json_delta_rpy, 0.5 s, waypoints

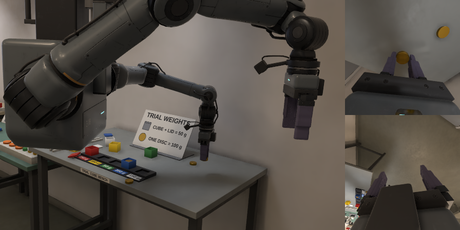R 590 -152 420, 0 0 -100, 0 -100 0, 94. L 419 597 92, 0 0 -100, 22 97 0, 35. Base. Camera 363 -933 595, -6 98 -20, 100 7 5

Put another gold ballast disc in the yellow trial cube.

{"right": {"position": {"x": 0.2, "y": 0.0, "z": -0.2}, "rotation": {"roll": -0.1, "pitch": 0.0, "yaw": 0.0}}, "left": {"position": {"x": -171.0, "y": 94.3, "z": -0.4}, "rotation": {"roll": 0.3, "pitch": 0.4, "yaw": 1.0}, "grip": 0.00}, "base": {"forward": -0.2, "left": 0.2, "turn_left": 0.0}}
